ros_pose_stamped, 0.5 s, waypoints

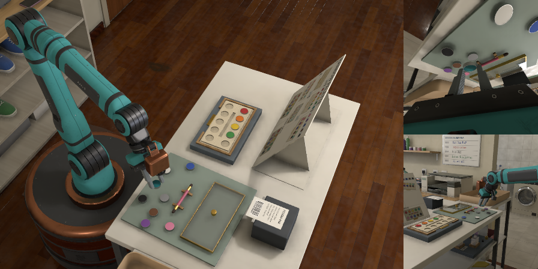R 534 36 82, 53 -3 -85, 4 100 -1, 28. Camera 1304 -408 1328, -51 41 -76, 63 78 0
pose: {position: {x: 0.5340, y: 0.0362, z: 0.0818}, orientation: {x: 0.017, y: 0.961, z: -0.010, w: 0.277}}
gripper: {position: 0.0284}

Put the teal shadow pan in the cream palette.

pose: {position: {x: 0.5280, y: 0.2404, z: 0.0815}, orientation: {x: 0.010, y: 0.971, z: -0.001, w: 0.241}}
gripper: {position: 0.0206}
